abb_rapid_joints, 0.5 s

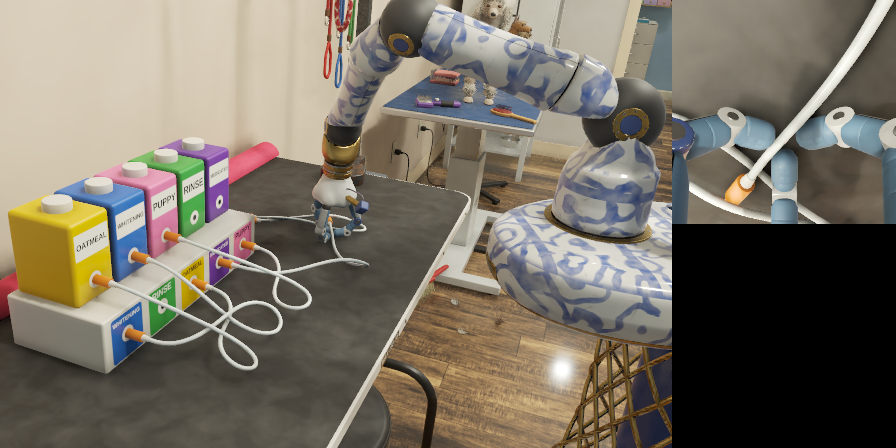R joints 13 68 -38 90 59 36 -85, 457 -347 0, 4 -11 -99, 100 9 3, 15, tips 0 -15 133, 15 9 132, -12 8 133. Torso joints 585. Base. Camera 529 910 582, -6 -91 -40, -100 4 7
MoveAbsJ [13.3,68.2,-38.1,90.3,59.1,36.2,-84.9], vmax, fine, tool0;
g_MoveTo 15.3;
Set_thumb [0.0,-15.3,132.9];
Set_index [14.9,8.8,132.2];
Set_middle [-12.2,7.6,133.4];
Set_torso [584.8];
Set_base [0.0,0.0,0.0];

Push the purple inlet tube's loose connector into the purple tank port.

MoveAbsJ [13.3,68.5,-38.1,90.2,59.1,36.0,-84.8], vmax, fine, tool0;
g_MoveTo 0.0;
Set_thumb [0.0,-8.0,132.8];
Set_index [8.7,4.8,133.1];
Set_middle [-4.8,2.2,132.5];
Set_base [0.1,-0.1,0.0];
